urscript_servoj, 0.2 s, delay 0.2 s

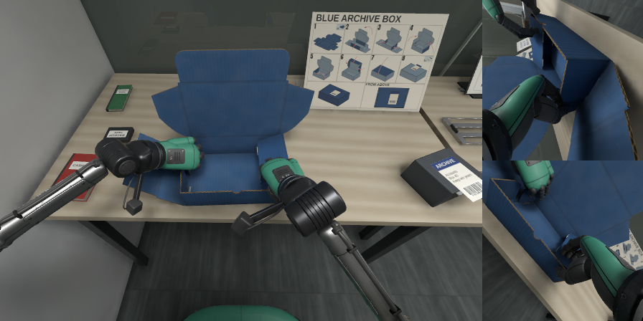R joints 0 17 -32 134 -12 -77 16, 403 -75 836, 21 -11 -97, 94 31 17, 30, tips 14 36 123, 21 81 125, 3 81 123, -13 81 121, -28 87 109. L joints 26 49 -40 112 50 -41 -62, 517 141 813, 68 10 -72, -5 100 9, 0, tips 14 -37 123, 21 -49 125, 4 -49 124, -12 -49 121, -28 -49 110. Torso joints 247. Base. Head 0 45. Camera 130 0 1293, 62 0 -79, 0 -100 0
servoj([0.0011, 0.2933, -0.5626, 2.3326, -0.2147, -1.3427, 0.2807]) # right
rq_move(175) # right
set_thumb([0.014, 0.036, 0.123]) # right
set_index([0.021, 0.081, 0.125]) # right
set_middle([0.003, 0.081, 0.123]) # right
set_ring([-0.013, 0.081, 0.121]) # right
set_little([-0.028, 0.087, 0.109]) # right
servoj([0.4543, 0.8612, -0.6963, 1.9538, 0.8675, -0.7207, -1.0822]) # left
rq_move(255) # left
set_thumb([0.014, -0.037, 0.123]) # left
set_index([0.021, -0.049, 0.125]) # left
set_middle([0.004, -0.049, 0.124]) # left
set_ring([-0.012, -0.049, 0.121]) # left
set_little([-0.028, -0.049, 0.110]) # left
set_torso([0.247])
set_base([0.000, 0.000, 0.0000])
set_head([0.0004, 0.7837])

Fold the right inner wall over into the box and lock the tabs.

servoj([0.0041, 0.2983, -0.5581, 2.3186, -0.2095, -1.3041, 0.2825]) # right
rq_move(171) # right
set_thumb([0.015, 0.026, 0.124]) # right
set_index([0.021, 0.073, 0.125]) # right
set_middle([0.004, 0.073, 0.125]) # right
set_ring([-0.013, 0.073, 0.122]) # right
set_little([-0.028, 0.075, 0.109]) # right
servoj([0.4575, 0.8521, -0.7086, 1.9284, 0.8766, -0.7216, -1.0955]) # left
set_thumb([0.020, -0.068, 0.108]) # left
set_index([0.018, -0.029, 0.115]) # left
set_middle([0.005, -0.044, 0.121]) # left
set_ring([-0.012, -0.047, 0.120]) # left
set_base([0.000, 0.000, -0.0001])
set_head([0.0034, 0.7828])
